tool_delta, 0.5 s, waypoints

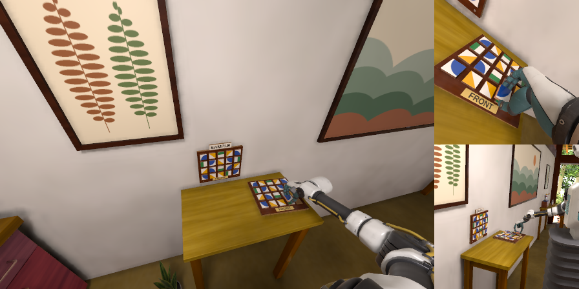R 398 666 537, -1 100 0, -17 0 98, 33, tips 15 23 124, 24 71 125, 6 71 125, -10 43 56, -22 42 51. Base. Camera 730, 0 52 86, 100 0 0

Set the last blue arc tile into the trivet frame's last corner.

R430503519500500503485t501514497i500493499m500492498r500499500l501500500 B500500500
